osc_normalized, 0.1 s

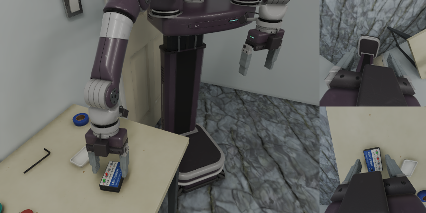R 503 -537 59, 17 -10 -98, -51 -86 0, 72. L 414 -17 220, 0 0 -100, 0 -100 0, 94. Camera 902 -538 559, -74 28 -61, 36 93 -1

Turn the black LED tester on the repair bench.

[0.003, -0.002, -0.051, 0.000, 0.000, 0.000, -0.53, 0.000, 0.000, 0.000, 0.000, 0.000, 0.000, -1.00]
